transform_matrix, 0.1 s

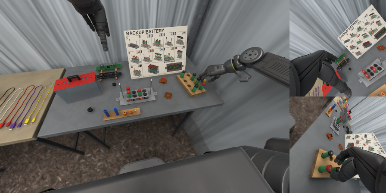R 477 -447 101, 24 -10 -97, 38 92 0, 28, tips 13 19 104, 20 59 105, 5 60 105, -8 34 56, -18 33 49. L 472 40 367, 0 0 -100, -100 0 0, 81, tips 13 10 103, 18 -89 104, 3 -90 105, -11 -90 102, -24 -88 86. Base. Camera 126 -16 508, 60 -11 -80, -19 -98 0
right matrix: -0.893 0.383 0.237 0.477 0.369 0.924 -0.103 -0.447 -0.258 -0.004 -0.966 0.101; gripper: 0.028; thumb: 0.013 0.019 0.104; index: 0.020 0.059 0.105; middle: 0.005 0.060 0.105; ring: -0.008 0.034 0.056; little: -0.018 0.033 0.049
left matrix: 0.001 -1.000 -0.003 0.472 -1.000 -0.001 0.001 0.040 -0.001 0.003 -1.000 0.367; gripper: 0.081; thumb: 0.013 0.010 0.103; index: 0.018 -0.089 0.104; middle: 0.003 -0.090 0.105; ring: -0.011 -0.090 0.102; little: -0.024 -0.088 0.086
base: 0.000 0.000 0.000

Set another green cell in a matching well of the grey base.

right matrix: -0.890 0.384 0.244 0.475 0.370 0.923 -0.103 -0.447 -0.265 -0.002 -0.964 0.087; ring: -0.008 0.033 0.056
left matrix: 0.001 -1.000 -0.005 0.472 -1.000 -0.001 0.001 0.040 -0.001 0.005 -1.000 0.367
